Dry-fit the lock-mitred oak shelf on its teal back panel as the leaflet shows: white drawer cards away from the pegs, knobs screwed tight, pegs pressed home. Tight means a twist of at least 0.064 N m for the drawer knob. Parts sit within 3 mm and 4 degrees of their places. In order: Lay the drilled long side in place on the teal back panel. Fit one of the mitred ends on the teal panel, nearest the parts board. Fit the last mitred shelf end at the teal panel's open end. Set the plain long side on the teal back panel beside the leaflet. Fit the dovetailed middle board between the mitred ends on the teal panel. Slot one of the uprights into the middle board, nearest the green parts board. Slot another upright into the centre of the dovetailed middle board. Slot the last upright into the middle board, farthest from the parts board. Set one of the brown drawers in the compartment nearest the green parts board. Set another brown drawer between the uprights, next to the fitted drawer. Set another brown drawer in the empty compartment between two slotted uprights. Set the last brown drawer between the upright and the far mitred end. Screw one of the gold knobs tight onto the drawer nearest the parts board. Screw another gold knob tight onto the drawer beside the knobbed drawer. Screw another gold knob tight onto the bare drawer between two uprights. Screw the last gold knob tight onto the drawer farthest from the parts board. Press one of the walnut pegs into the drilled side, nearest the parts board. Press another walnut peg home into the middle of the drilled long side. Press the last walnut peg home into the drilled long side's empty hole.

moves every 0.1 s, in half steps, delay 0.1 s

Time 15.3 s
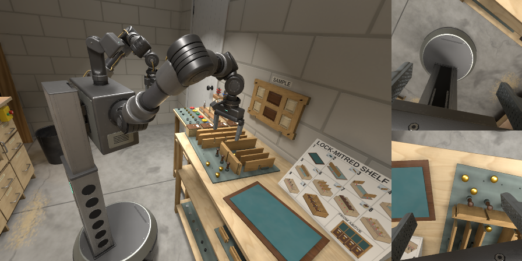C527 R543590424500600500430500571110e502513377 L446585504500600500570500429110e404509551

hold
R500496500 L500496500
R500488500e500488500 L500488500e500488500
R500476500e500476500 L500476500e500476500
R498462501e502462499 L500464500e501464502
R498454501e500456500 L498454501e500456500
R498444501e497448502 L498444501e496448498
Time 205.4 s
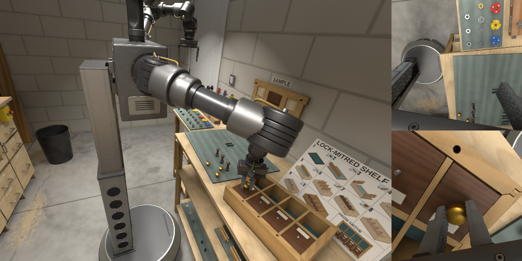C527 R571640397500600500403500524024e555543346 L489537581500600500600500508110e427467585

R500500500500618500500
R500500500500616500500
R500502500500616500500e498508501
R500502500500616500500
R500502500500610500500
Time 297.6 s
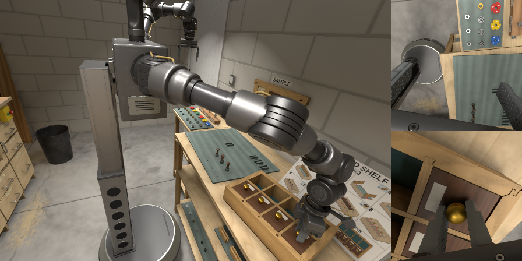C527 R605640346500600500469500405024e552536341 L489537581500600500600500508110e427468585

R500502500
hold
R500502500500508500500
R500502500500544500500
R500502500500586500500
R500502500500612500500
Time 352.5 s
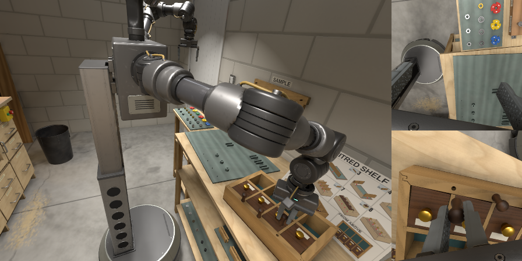C527 R587625347500600501414500551018e538529324 L489537581500600500600500508110e427467586

R501530502
hold
R498500501500500500500
hold
hold
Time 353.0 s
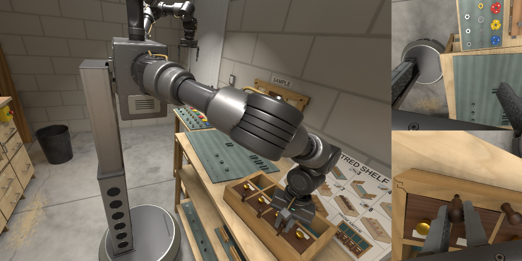C527 R587632347500600500414500551018e539531325 L489537581500600500600500508110e427467586

hold
hold
R500504500
R500510500
R500512500
R500512500
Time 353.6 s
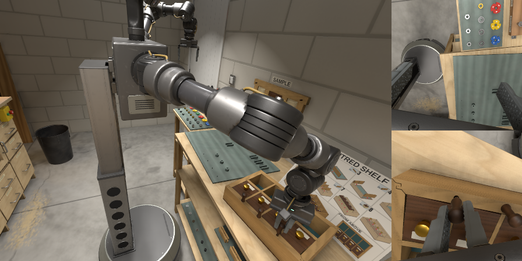C527 R587633347500600500414500551018e539531325 L489537581500600500600500508110e427467586

R500512500
R500512500
R500512500
R500514500
R500516500
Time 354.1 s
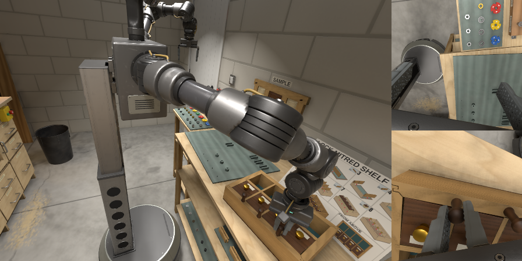C527 R587635347500600500414500551018e540532326 L488537581500600500600500508110e427467586

R500516500
R500518500
R500520500
hold
hold
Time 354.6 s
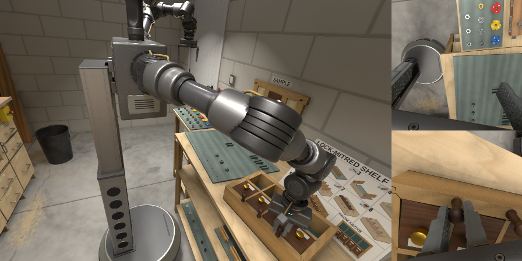C527 R587637347500600500414500551018e541533327 L488537582500600500600500508110e427467586

hold
hold
R503504498500500500500
hold
hold
hold
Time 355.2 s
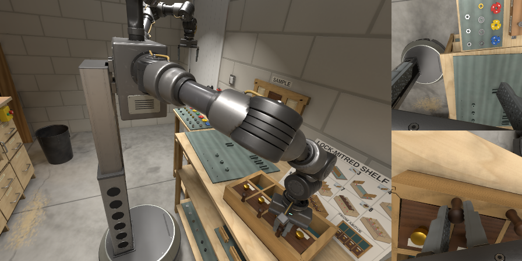C527 R587637347500600500414500551018e541533327 L488537582500600500600500508110e427467586

R500500500500500500500
hold
hold
hold
hold
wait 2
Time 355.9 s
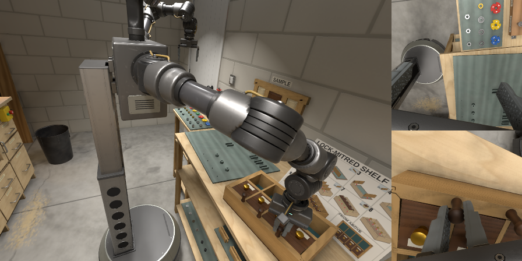C527 R587637347500600500414500551018e541533327 L489537581500600500600500508110e427467586

hold
R500500500500500500527
hold
hold
hold
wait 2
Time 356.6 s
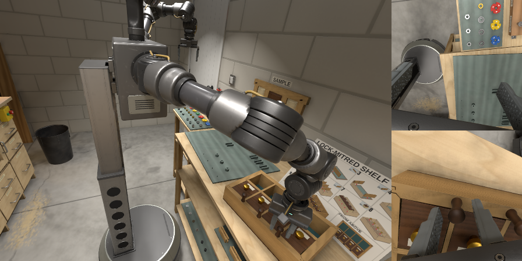C527 R587637347500600500414500551040e541533327 L489537581500600500600500508110e427467586

R500498500
R498484501
R498464501
R497442499
R497424499
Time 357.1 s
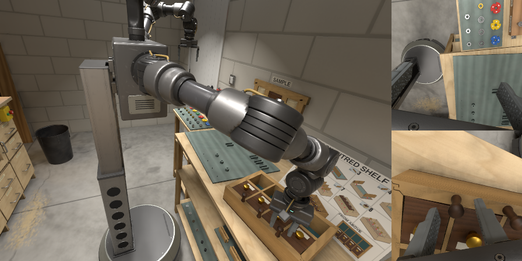C527 R587633347500600500414500551045e540532326 L489537581500600500600500508110e427467586

R489414495
R481412493
R460430483
R442452474
R436478473
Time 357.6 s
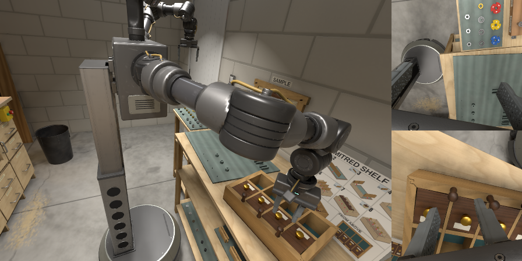C527 R582614345500600500414500551045e532527319 L489537582500600500600500508110e427467586

R450492478
R471500488
hold
hold
R501500502
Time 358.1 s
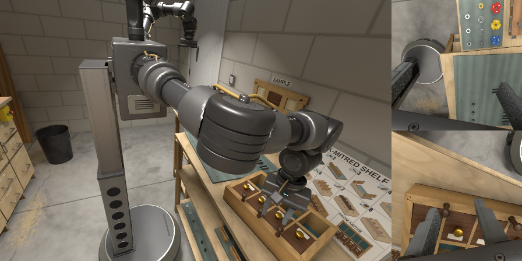C527 R573612341500600500414500551045e523529313 L489537581500600500600500508110e427467586

hold
hold
hold
R499500498
R499500498
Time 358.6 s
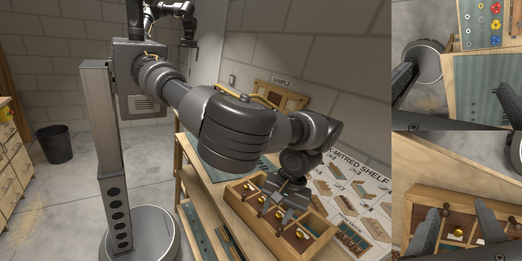C527 R573612341500600500414500551045e523529313 L488537581500600500600500508110e427467586

hold
hold
hold
hold
hold
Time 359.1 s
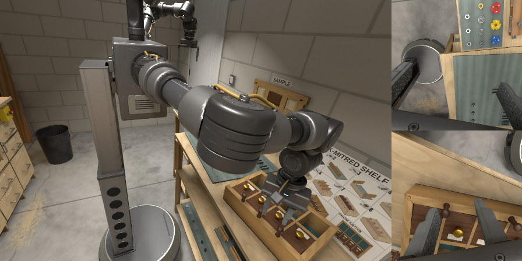C527 R573612341500600500414500551045e523529313 L489537581500600500600500508110e427467586

hold
hold
hold
hold
hold
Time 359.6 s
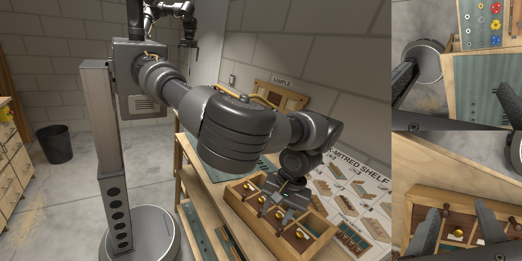C527 R573612341500600500414500551045e523529313 L489537581500600500600500508110e427467586

done
